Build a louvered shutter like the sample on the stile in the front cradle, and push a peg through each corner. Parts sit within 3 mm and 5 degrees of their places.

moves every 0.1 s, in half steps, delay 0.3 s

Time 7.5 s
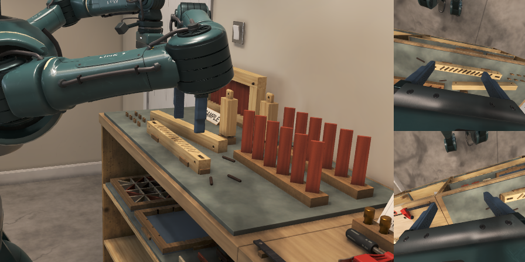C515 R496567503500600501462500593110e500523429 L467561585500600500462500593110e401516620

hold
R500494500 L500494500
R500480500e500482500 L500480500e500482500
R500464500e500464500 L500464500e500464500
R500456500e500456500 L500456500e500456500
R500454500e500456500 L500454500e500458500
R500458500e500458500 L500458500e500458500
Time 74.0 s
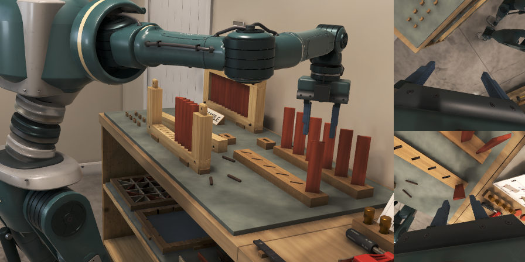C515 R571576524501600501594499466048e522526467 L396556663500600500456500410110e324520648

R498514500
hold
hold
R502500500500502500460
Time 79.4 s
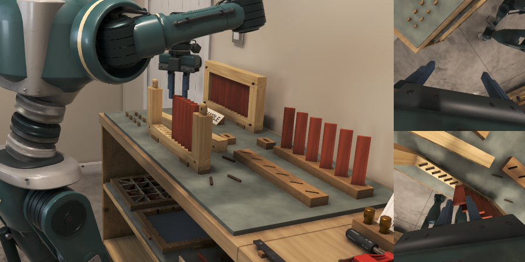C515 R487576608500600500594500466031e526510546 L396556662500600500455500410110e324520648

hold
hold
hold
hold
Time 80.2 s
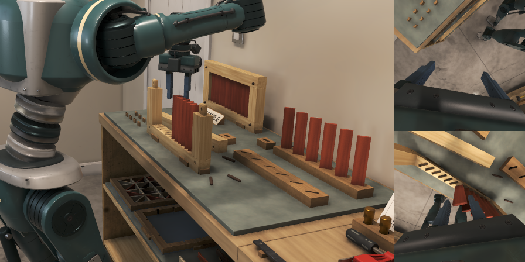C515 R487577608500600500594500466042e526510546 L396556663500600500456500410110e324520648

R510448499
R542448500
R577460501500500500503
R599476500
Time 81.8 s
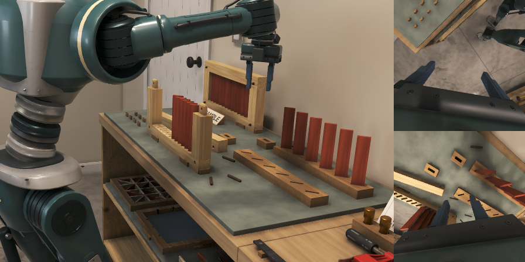C515 R551567609499600501594501466048e531514537 L396556662500600500456500410110e324520648

R540534502
R518522503
hold
hold
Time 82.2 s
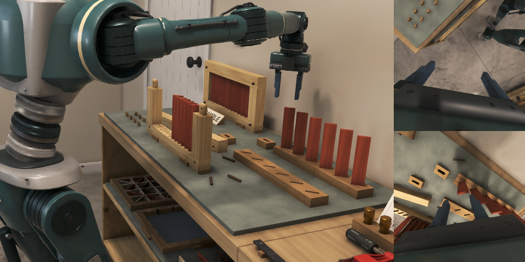C515 R569574609499600501594501466048e528520546 L396557663500600500456500410110e324520648

hold
hold
hold
hold
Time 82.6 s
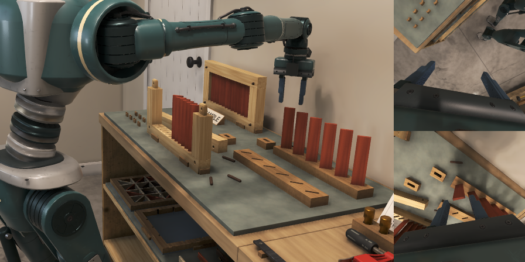C515 R571576609500600501594500466048e527520547 L396556663500600500455500410110e324520648

R498514502
R498526502500500500494
R500530500
R500524500
R500514500
R500506500
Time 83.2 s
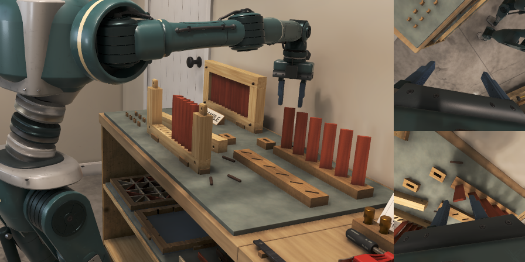C515 R570580609500600501594500466042e527522547 L396557663500600500455500410110e324520648

hold
R498500500500500500460
R500500500500500500460
R500500500500500500462
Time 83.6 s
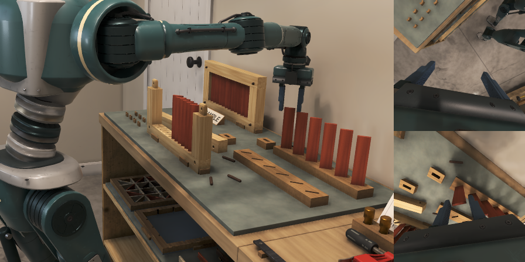C515 R570582609500600501594500466042e527523547 L396556663500600500455500410110e324520648

hold
R500500500
hold
hold
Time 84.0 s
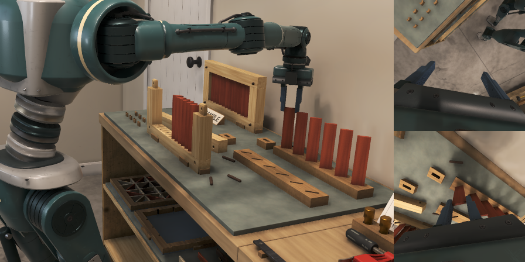C515 R570582609500600501594500466031e528523547 L396556663500600500455500410110e324520648

R500474502
R498446502
R490428501
R478426499
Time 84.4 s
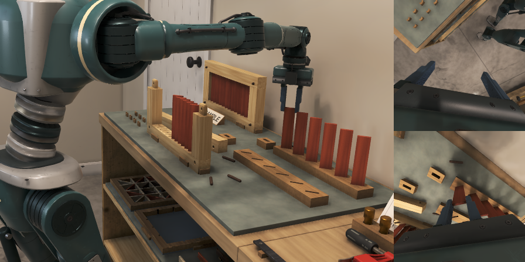C515 R570580609500600501594500466031e527523547 L396557663500600500456500410110e324520648

R445440500
R413460500
R399480498
R395490499
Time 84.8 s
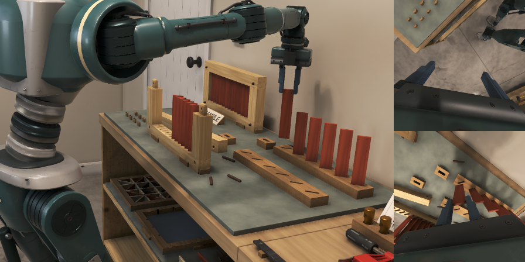C515 R564566609500600501594500466031e529514542 L396557663500600500455500410110e324520648

R391496499
R393500499e500482486
R393502501
R392504505
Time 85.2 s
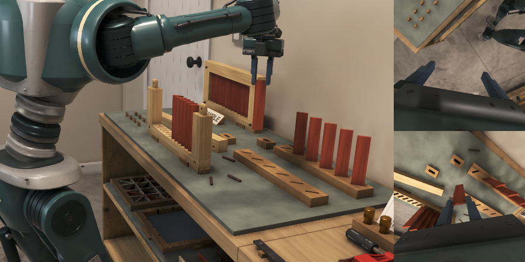C515 R541562609501600501594500466031e531511534 L396557663500600500456500410110e324520648

R393504511
R395502514
R395502515
R395506515
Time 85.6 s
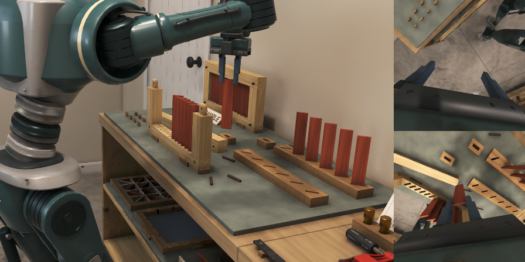C515 R518563610501600501594500466031e530508535 L396556662500600500456500410110e324520648

R399512516
R407520515
R432528509
R459532506
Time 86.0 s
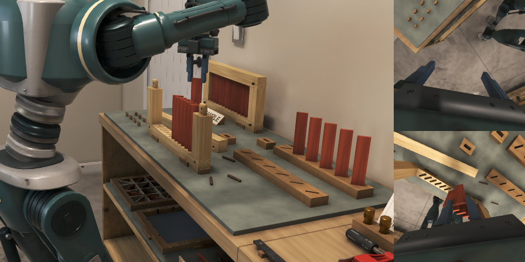C515 R494564613500600501594500466031e526506544 L396556663500600500456500410110e324520648

R482522501498500502500
hold
R500500500
hold
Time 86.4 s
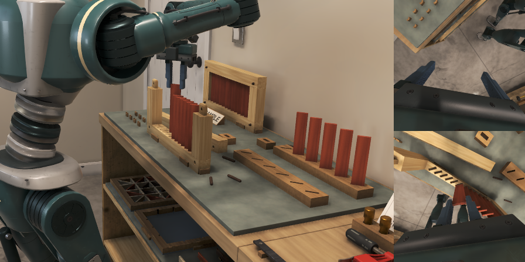C515 R484570614500600500594500466031e523508550 L396556663500600500455500410110e324520648

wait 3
R500508500502500498500
R500516500504498499500
R502518498
R502516498
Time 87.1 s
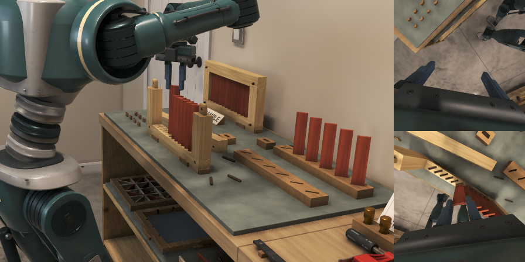C515 R484571614500600500594500466031e523508550 L396556663500600500456500410110e324520648

R500520500e500502502
R500522500
R500514500
hold
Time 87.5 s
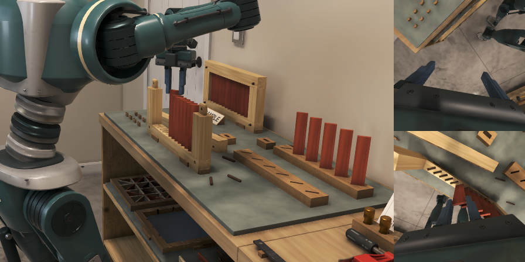C515 R484575614500600501594500466031e524509550 L396556663500600500456500410110e324520648

hold
R500502500500500500511
hold
hold
hold
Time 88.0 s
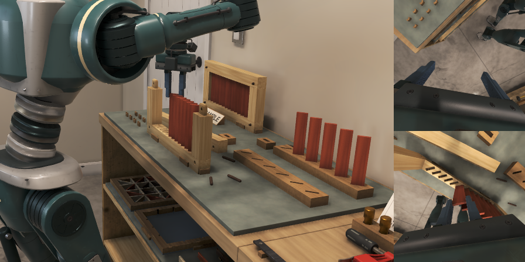C515 R484576614500600502594500467031e524510550 L396556662500600500455500410110e324520648

hold
hold
R502474500
R508448497
R540446491
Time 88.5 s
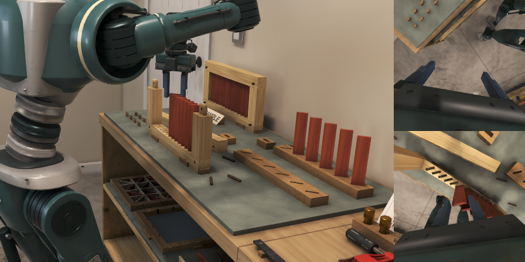C515 R484577614500600502594500467042e524510550 L396556663500600500456500410110e324520648

R573458484
R596476479
R600488478500502500503
R602496478
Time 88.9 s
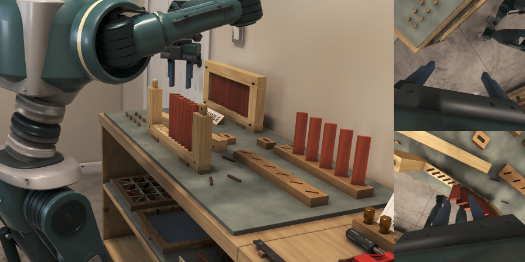C515 R493566612500600502594500467042e526506544 L396557663500600500455500410110e324520648

R604500476
R602504476498500500500
R602506478
R602506478e508506475
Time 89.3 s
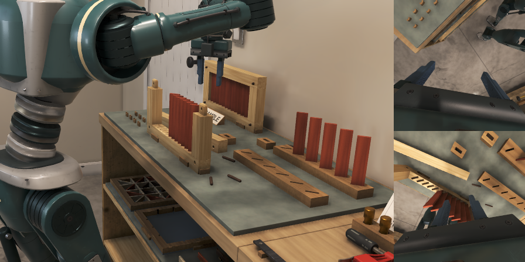C515 R515565607500600502594501466045e531509533 L396556663500600500455500410110e324520648

R602506478500500500503e505502480
R602506478e504508486
R602510478
R602512480
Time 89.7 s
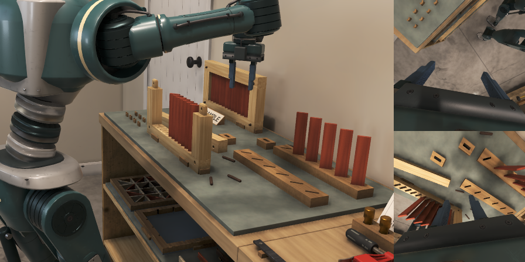C515 R538566603500600501594501466048e533511527 L396556663500600500456500410110e324520648

R600514482
R600520482498500498500
R593528483
R568534487
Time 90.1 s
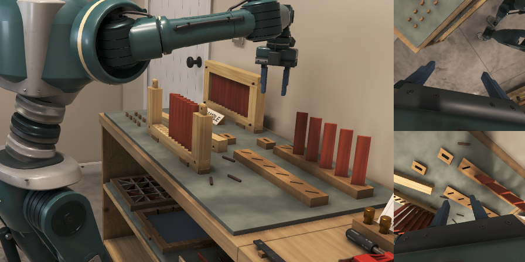C515 R561568598499600501594501466048e533514527 L396556662500600500456500410110e324520648

R541534494
R518520499
hold
hold
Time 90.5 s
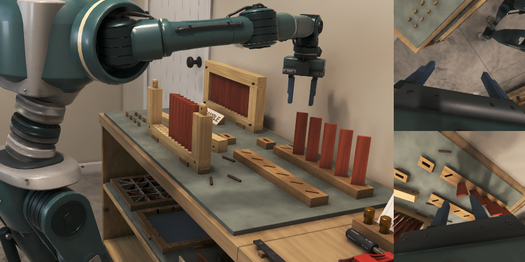C515 R576575595500600500594500466048e532519534 L396556663500600500455500410110e324520648

hold
hold
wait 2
R498514500
R498526500500500500494
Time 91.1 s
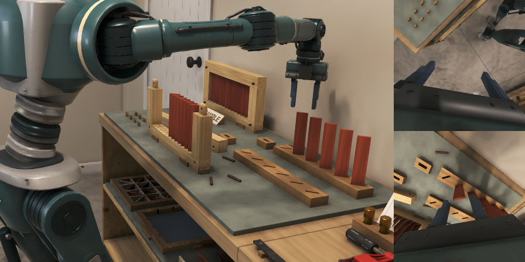C515 R577576595500600500594500466048e532520534 L396556663500600500456500410110e324520648

R500530500
R500526500
R500516500
hold
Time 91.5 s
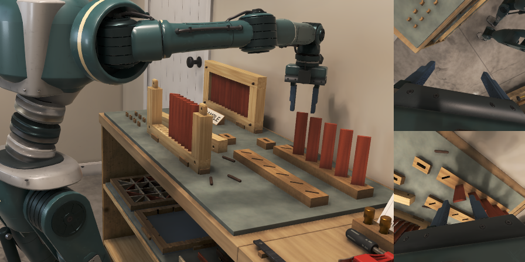C515 R577580595500600500594500466042e533521534 L396556663500600500455500410110e324520648

hold
R500498500500500500460
R500498500500500500460
R500500500500500500463
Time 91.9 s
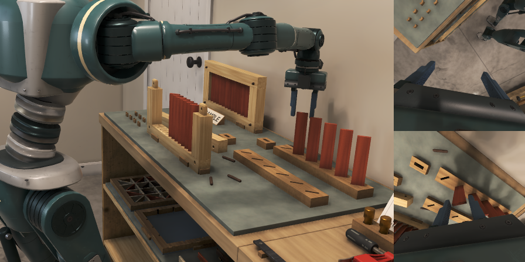C515 R577582595500600500594500466042e533522534 L396556663500600500455500410110e324520648

hold
hold
hold
hold
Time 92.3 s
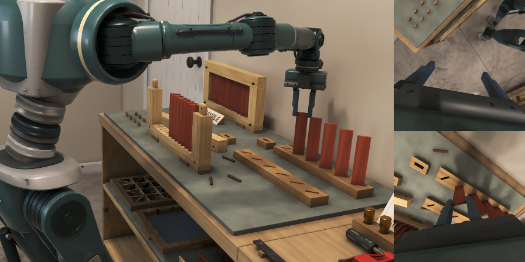C515 R577582595500600500594500466031e533522534 L396556663500600500455500410110e324520648

hold
hold
R500474500
R498446502
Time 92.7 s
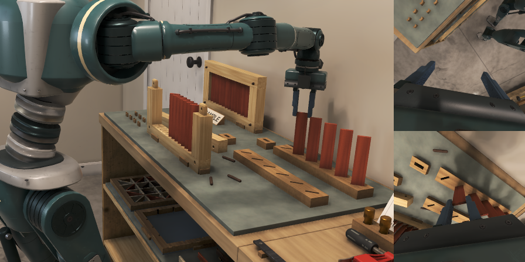C515 R577582595500600500594500466031e533522534 L396556663500600500456500410110e324520648

R490428503
R477426507
R447440515
R418460525
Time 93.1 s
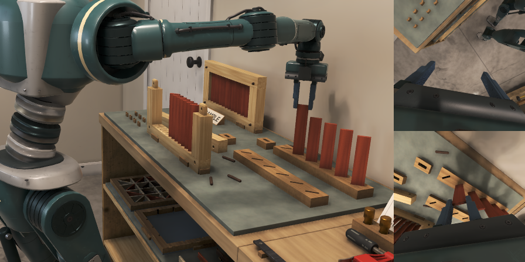C515 R576572595500600500594500466031e532518534 L396556663500600500456500410110e324520648

R403476529
R399486528e499480492
R399490528502500502500e497478495
R399494530e495484507
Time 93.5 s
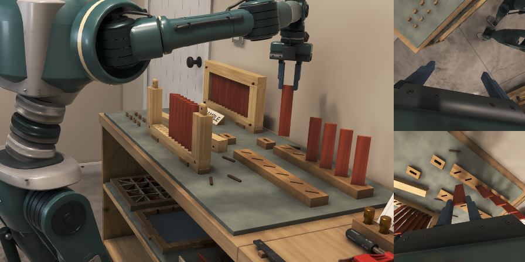C515 R560563600501600500594499466031e532512530 L396556662500600500456500410110e324520648

R399498530
R399498530
R399500528
R397504528
